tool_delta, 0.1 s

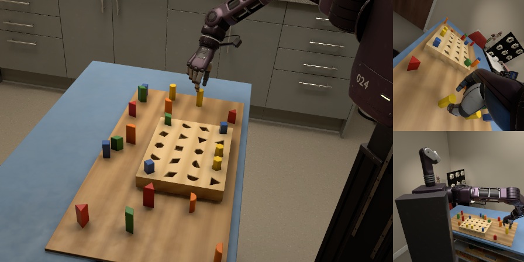R 64 595 1089, 0 100 0, -49 0 -87, 19, tips 13 18 105, 13 61 105, 5 37 62, -9 33 55, -18 33 50. Base. Camera 675, 5 58 82, 100 -8 0

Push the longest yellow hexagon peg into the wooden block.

R500501518500500505495t500504500i500496500m500500500r500500500l500500500 B500500500
